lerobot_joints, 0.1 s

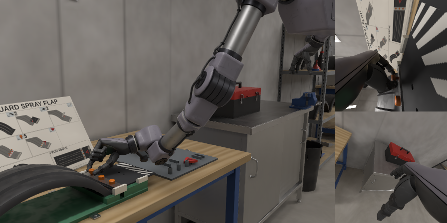R joints 8 51 127 -137 87 -152, 428 -294 359, 0 0 -100, 100 0 0, 96, tips 15 -12 123, 26 105 124, 5 106 125, -16 106 122, -40 102 103. L joints -8 28 47 -61 -56 81, 245 705 57, -41 71 -57, -70 -65 -30, 6, tips 15 -32 124, 22 -60 126, 5 -45 62, -12 -43 56, -28 -40 51. Torso joints 677. Base. Camera -721 788 409, 93 -33 -17, -33 -94 0
{"right_j1.pos": 8.3, "right_j2.pos": 51.3, "right_j3.pos": 127.4, "right_j4.pos": -136.7, "right_j5.pos": 87.2, "right_j6.pos": -151.6, "right_grip.pos": 100, "right_thumb_x.pos": 15.0, "right_thumb_y.pos": -12.0, "right_thumb_z.pos": 123.1, "right_index_x.pos": 25.9, "right_index_y.pos": 105.4, "right_index_z.pos": 124.4, "right_middle_x.pos": 5.0, "right_middle_y.pos": 106.3, "right_middle_z.pos": 125.3, "right_ring_x.pos": -16.1, "right_ring_y.pos": 106.2, "right_ring_z.pos": 121.7, "right_little_x.pos": -39.7, "right_little_y.pos": 102.0, "right_little_z.pos": 103.2, "left_j1.pos": -8.4, "left_j2.pos": 28.1, "left_j3.pos": 47.1, "left_j4.pos": -60.7, "left_j5.pos": -56.3, "left_j6.pos": 80.8, "left_grip.pos": 6, "left_thumb_x.pos": 15.0, "left_thumb_y.pos": -31.7, "left_thumb_z.pos": 124.4, "left_index_x.pos": 21.6, "left_index_y.pos": -60.0, "left_index_z.pos": 125.5, "left_middle_x.pos": 5.0, "left_middle_y.pos": -45.4, "left_middle_z.pos": 62.3, "left_ring_x.pos": -11.7, "left_ring_y.pos": -42.6, "left_ring_z.pos": 56.0, "left_little_x.pos": -27.7, "left_little_y.pos": -40.1, "left_little_z.pos": 51.2, "t1.pos": 677.1, "forward.pos": 0.0, "left.pos": 0.0, "turn_left.pos": 0.0}

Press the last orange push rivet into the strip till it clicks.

{"right_j1.pos": 8.3, "right_j2.pos": 51.4, "right_j3.pos": 127.4, "right_j4.pos": -136.7, "right_j5.pos": 87.2, "right_j6.pos": -151.6, "right_grip.pos": 100, "right_thumb_x.pos": 15.0, "right_thumb_y.pos": -12.0, "right_thumb_z.pos": 123.1, "right_index_x.pos": 25.9, "right_index_y.pos": 105.4, "right_index_z.pos": 124.4, "right_middle_x.pos": 5.0, "right_middle_y.pos": 106.3, "right_middle_z.pos": 125.3, "right_ring_x.pos": -16.1, "right_ring_y.pos": 106.2, "right_ring_z.pos": 121.8, "right_little_x.pos": -39.7, "right_little_y.pos": 102.0, "right_little_z.pos": 103.2, "left_j1.pos": -7.8, "left_j2.pos": 28.0, "left_j3.pos": 45.9, "left_j4.pos": -61.4, "left_j5.pos": -55.9, "left_j6.pos": 81.6, "left_grip.pos": 0, "left_thumb_x.pos": 16.9, "left_thumb_y.pos": -41.0, "left_thumb_z.pos": 122.1, "left_index_x.pos": 20.5, "left_index_y.pos": -51.3, "left_index_z.pos": 122.5, "left_middle_x.pos": 5.0, "left_middle_y.pos": -45.4, "left_middle_z.pos": 62.2, "left_ring_x.pos": -11.6, "left_ring_y.pos": -42.6, "left_ring_z.pos": 56.0, "left_little_x.pos": -27.5, "left_little_y.pos": -40.2, "left_little_z.pos": 51.1, "t1.pos": 677.1, "forward.pos": 0.1, "left.pos": 0.0, "turn_left.pos": 0.0}
